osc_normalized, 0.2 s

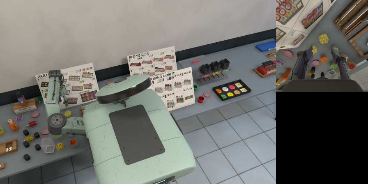R 640 319 924, -6 6 -100, -72 -70 1, 58. Base. Camera -505 168 2107, 65 -24 -72, -34 -94 0

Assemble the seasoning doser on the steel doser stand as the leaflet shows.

[-0.007, 0.300, -0.040, -0.019, -0.010, -0.155, 0.03, 0.000, 0.000, 0.000]
